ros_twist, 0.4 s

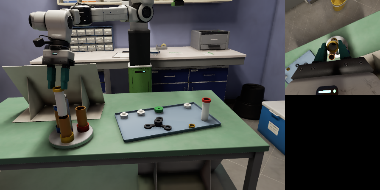R 941 -339 243, 35 -9 -93, -24 -97 0, 38. Base. Camera 1651 -84 470, -93 5 -36, 7 100 -2

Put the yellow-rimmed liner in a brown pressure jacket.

twist: {linear: {x: 0.001, y: 0.004, z: -0.016}, angular: {x: 0.00, y: 0.00, z: 0.00}}
gripper: {position: 0.028}
cmd_vel: {linear: {x: 0.000, y: 0.000}, angular: {z: 0.000}}
